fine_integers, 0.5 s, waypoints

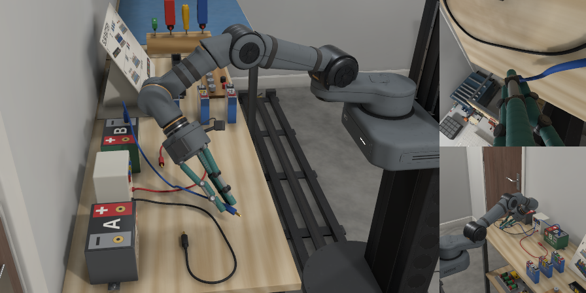R 535 247 61, -50 51 -70, 55 -44 -71, 19. Base. Camera 666 1132 777, -11 -84 -53, -99 12 1
53502,24663,6079,-21536,-9981,3391,1858,0,0,0

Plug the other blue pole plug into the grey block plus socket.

62987,26390,11554,-24025,-15603,-13,0,-1,0,-1
